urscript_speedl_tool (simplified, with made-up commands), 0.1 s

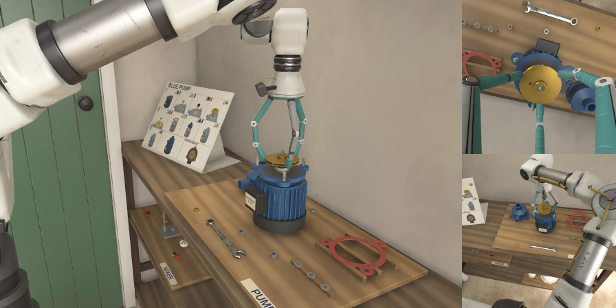R 124 278 813, 0 100 1, -21 -1 98, 72, tips 0 -38 198, 37 24 199, -37 24 199. Camera 460, 0 31 95, 100 -1 0

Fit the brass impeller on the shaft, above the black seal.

speedl(in_tool([0.006, 0.003, -0.018, 0.00, 0.00, 0.00]), a=5)
rq_move(172)
set_thumb([0.000, 0.000, 0.000])
set_index([0.000, 0.000, 0.000])
set_middle([0.000, 0.000, 0.000])
